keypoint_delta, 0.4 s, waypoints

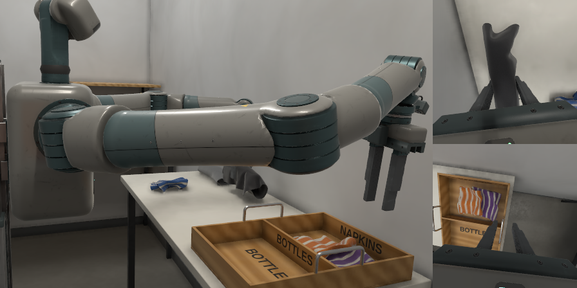R 347 237 832, -4 100 8, 40 9 -91, 42. L 109 364 1560, 0 100 0, -92 0 -40, 56. Base. Camera 445, 1 16 99, 100 -4 0

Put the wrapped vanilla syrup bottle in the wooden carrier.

R500500500 L498491494509500502490500494 B500500500
